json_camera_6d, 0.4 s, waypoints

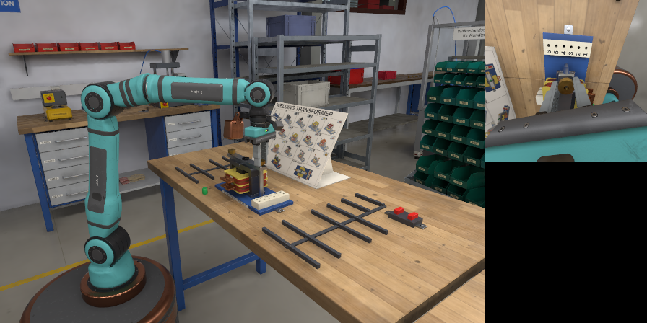R 61 -1 1123, 3 95 31, -64 26 -72, 27. Base. Camera 495, -3 -95 -31
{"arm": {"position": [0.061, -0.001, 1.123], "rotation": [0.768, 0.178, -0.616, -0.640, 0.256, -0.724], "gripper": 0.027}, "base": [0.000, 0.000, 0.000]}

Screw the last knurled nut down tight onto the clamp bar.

{"arm": {"position": [0.061, -0.002, 1.123], "rotation": [0.644, 0.222, -0.732, -0.764, 0.221, -0.606], "gripper": 0.000}, "base": [0.000, 0.000, 0.000]}
